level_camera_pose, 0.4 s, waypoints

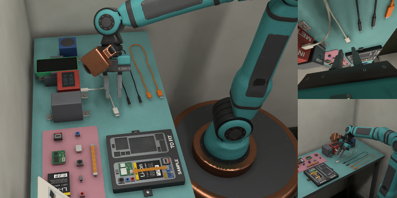R -67 918 941, 7 84 -53, 99 0 13, 26. Camera 1806, 3 70 71, 100 -5 0
R483730485507584447599500513026

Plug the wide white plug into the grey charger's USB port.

R484733485516584449595500531026
